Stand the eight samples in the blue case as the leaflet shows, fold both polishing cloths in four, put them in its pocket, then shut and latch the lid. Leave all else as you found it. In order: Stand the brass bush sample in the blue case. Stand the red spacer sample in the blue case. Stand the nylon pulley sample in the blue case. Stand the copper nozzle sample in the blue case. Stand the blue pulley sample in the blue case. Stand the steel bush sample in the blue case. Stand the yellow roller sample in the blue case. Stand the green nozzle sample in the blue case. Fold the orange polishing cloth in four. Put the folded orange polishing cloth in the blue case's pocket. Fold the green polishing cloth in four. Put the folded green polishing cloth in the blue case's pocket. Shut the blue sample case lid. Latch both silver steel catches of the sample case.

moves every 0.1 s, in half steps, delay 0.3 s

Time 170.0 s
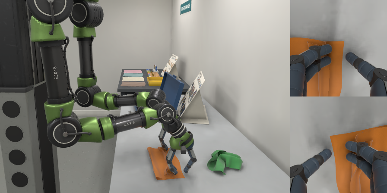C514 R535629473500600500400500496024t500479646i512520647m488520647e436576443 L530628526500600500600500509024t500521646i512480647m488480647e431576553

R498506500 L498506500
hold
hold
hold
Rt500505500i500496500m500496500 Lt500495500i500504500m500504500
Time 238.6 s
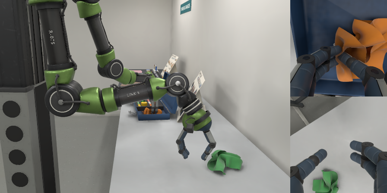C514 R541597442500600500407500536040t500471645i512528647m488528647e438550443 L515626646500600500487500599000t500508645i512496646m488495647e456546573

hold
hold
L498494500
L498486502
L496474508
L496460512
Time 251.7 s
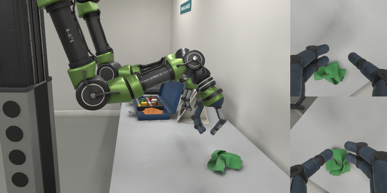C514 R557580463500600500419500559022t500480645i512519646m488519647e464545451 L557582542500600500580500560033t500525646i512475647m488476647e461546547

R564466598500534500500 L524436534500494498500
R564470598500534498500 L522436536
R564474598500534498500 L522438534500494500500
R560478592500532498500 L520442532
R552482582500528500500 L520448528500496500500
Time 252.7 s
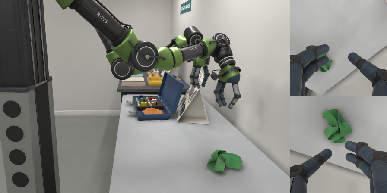C514 R582569498499600499451500587023t500480646i512519647m488519647e497517475 L567560555500600500576500565033t500526646i512475647m488476647e475541549

R498498498500500500500
hold
hold
hold
R498504498e506500502 L498504500e504504500
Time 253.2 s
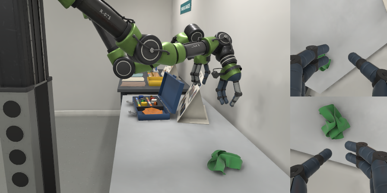C514 R583568500500600500454500589023t500480646i512519647m488519647e498515476 L567558556500600500575500566033t500526646i512475647m488476647e476540550

R498514498e506510502 L498516498e504516500
R498528498e506526502 L498530498e504530500
R498542498e504540500 L498544498e502544500
R498556498e504548500 L498556498e500552500
R498566498e504550500 L498566498e498556500
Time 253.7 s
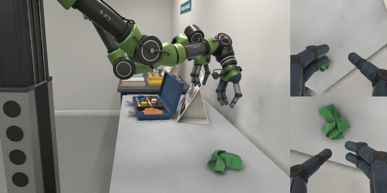C514 R583570500500600500454500589023t500480646i512519647m488519647e498517476 L567561556500600500575500566033t500526646i512475647m488476647e476542550

R496564498e504550500 L498564498e498556500
R496560498e504550500 L498558498e500554500
R496552498e504550500 L498552498e502552500
R496552498e504548502 L496552500e502554500
R498550498e504548502 L498550500e504552500
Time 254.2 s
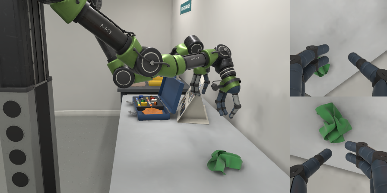C514 R584583500500600500454500589023t500480646i512519647m488519647e498528476 L567573556500600500575500566033t500526646i512475647m488476647e475553550

R498552498e504548502 L498552500e504554500
R498552498e504550502 L498552498e504554500
R498554498e504550500 L498554498e502554500
R496554498e504550500 L498552498e502554500
R496552498e504550500 L498552498e502554500
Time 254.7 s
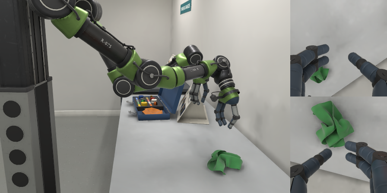C514 R583594500500600500454500589023t500480646i512519647m488519647e498538476 L567584556500600500575500566033t500526646i512475647m488476647e475564550

R496552498e504550500 L498552498e502554500
R498550498e504550502 L498550498e504554500
R498552498e504550502 L498552498e504554500
R498550498e504550502 L498550498e504554500
R498544498e504550502 L498544498e506552500
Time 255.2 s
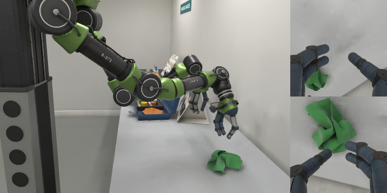C514 R583605500500600500454500589023t500480646i512519647m488519647e498550476 L567595556500600500575500566033t500526646i512475647m488476647e475575550

R498532498e504540502 L498532498e508542500
Re504524502
hold
hold
hold
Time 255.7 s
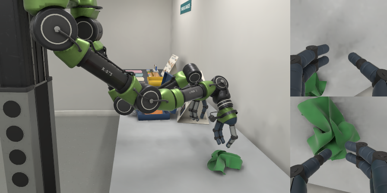C514 R583613500500600500454500589023t500480646i512519647m488519647e498559476 L567603556500600499575501566033t500526646i512475647m488476647e476585550

hold
R496506498
R496512498
R496520498
R496526498
R494532498
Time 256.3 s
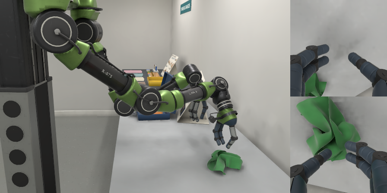C514 R583614500500600500454500589023t500480646i512519647m488519647e498560476 L567604556500600500575500566033t500526646i512475647m488476647e476585550

R494532496
R494528496
R496522496
R496514498
hold
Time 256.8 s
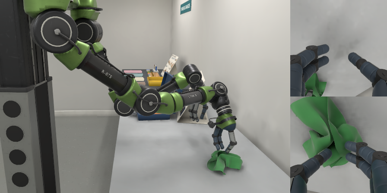C514 R583620500500600500454500589023t500480646i512519647m488519647e498560476 L567604556500600500575500566033t500526646i512475647m488476647e476585550

hold
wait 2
Rt500505500i500495500m500495500
Ri500494500
Rt500506500i500494500m500494500
Rt500506500i500494500m500494500
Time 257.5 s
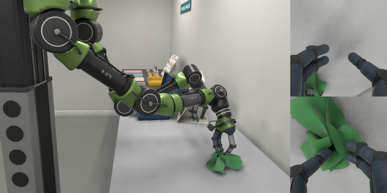C514 R583622500500600500454500589022t500480646i512519647m488519647e497561476 L567604556500600500575500566033t500526646i512475647m488476647e476585550

Rt500506500i500494500m500494500
Rt500506500i500494500m500494500
Rt500506500i500493500m500494500
Rt500506500i500493500m500494500
Rt500506499i500493499m500494499
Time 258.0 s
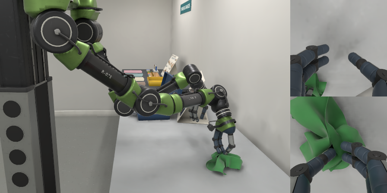C514 R583622500500600500454500589005t500489646i512510647m488510647e497561476 L567604556500600500575500566033t500526646i512475647m488476647e476585550

Rt500506499i500494499m500494499
Rt500508496i500492496m500493497
Rt500516492i500487493m500488494
Rt500522487i500482490m500483491
hold
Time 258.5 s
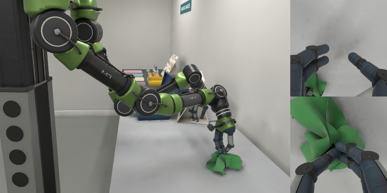C514 R583622500500600500454500589000t500496645i512503647m488503647e497561476 L567604556500600500575500566033t500526646i512475647m488476647e476585550

Rt500519489
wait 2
R498494498504500502500t500514491i500487493m500488493
R498488496508500504500t500501497i500500498m500500498
R500478494514500508500t500485501i500514500m500514500
R500474494520502510500t500480502i500519501m500519501
R500476492524502512500t500482502i500517501
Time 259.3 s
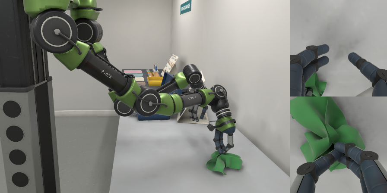C514 R583621500500600501454499589000t500498644i512502646m488502646e498561476 L567604556500600500575500566033t500526646i512475647m488476647e476585550

R500482492526500514500
R502486490528500514500
R502490492530500516500
R502490490530500516500
R502492490530500516500
